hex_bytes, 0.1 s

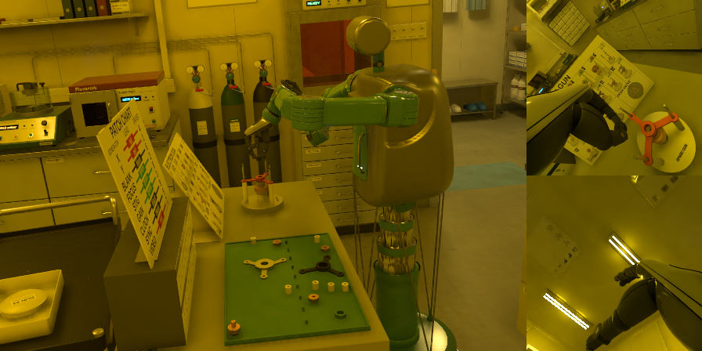R 36 354 2020, -93 -36 -6, 36 -93 2, 96, tips 15 -12 123, 21 106 124, 4 106 125. L -57 500 1754, 0 100 0, 98 0 -19, 7, tips 15 -31 124, 16 -61 125, 6 -45 63. Base. Camera 702, -2 31 95, 100 8 0

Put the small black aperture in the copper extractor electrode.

8008008008008008000008008008008008008008008008008597F280D7FB7FC80DFFF800800800800800800800800800800800800
